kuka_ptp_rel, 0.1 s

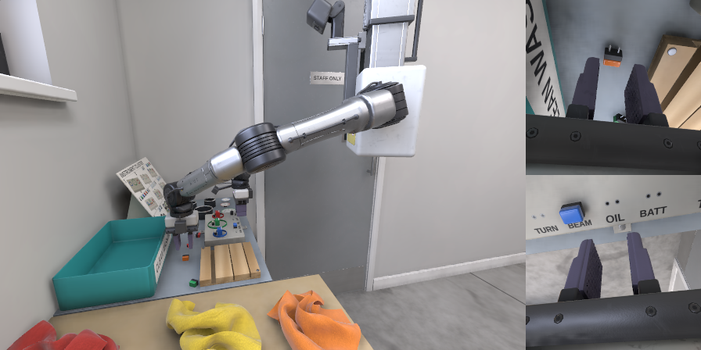R joints 67 -1 -95 68 70 -78 -133, 510 93 930, 0 0 -100, 43 -90 0, 29. L joints 73 35 -103 57 90 -63 -44, 624 341 906, -1 0 -100, -92 -39 0, 29. Torso joints 471. Base. Camera 219 973 1292, 21 -95 -22, -98 -22 -1

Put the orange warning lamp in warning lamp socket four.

L: PTP_REL {A1 -0.35, A2 -0.42, A3 0.19, A4 -0.64, A5 0.18, A6 0.23, A7 -0.56}
